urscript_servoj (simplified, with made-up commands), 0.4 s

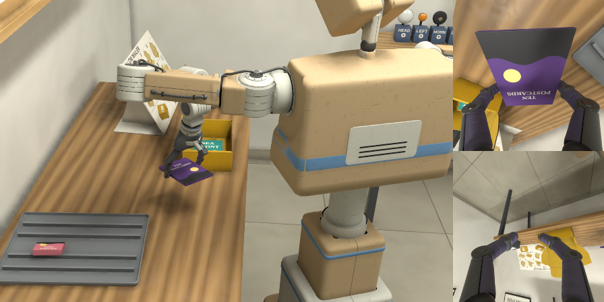R joints 79 64 -84 139 -55 -28 24, 378 -208 205, 50 40 -77, -63 78 0, 36, tips 0 -26 146, 0 26 147. L joints 96 70 -112 136 -77 -25 87, 290 398 126, 22 10 -97, -39 92 1, 94, tips 0 55 147, 0 -55 147. Torso joints 559. Base. Camera -1209 725 1048, 83 -26 -49, -28 -96 3
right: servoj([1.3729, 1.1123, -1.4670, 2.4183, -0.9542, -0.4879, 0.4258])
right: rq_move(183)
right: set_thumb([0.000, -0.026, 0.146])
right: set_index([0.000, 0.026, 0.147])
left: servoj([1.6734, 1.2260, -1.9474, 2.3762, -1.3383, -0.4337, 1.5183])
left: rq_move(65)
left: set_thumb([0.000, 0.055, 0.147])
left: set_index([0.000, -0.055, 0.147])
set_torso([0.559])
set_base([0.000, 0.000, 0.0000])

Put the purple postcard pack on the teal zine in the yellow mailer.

right: servoj([1.3655, 1.1140, -1.4577, 2.4221, -0.9573, -0.4886, 0.4263])
right: rq_move(182)
left: servoj([1.7263, 0.7918, -1.9972, 2.3061, -1.2749, -0.4186, 1.5803])
left: rq_move(95)
left: set_thumb([0.000, 0.041, 0.147])
left: set_index([0.000, -0.033, 0.147])
set_base([0.000, 0.000, -0.0003])
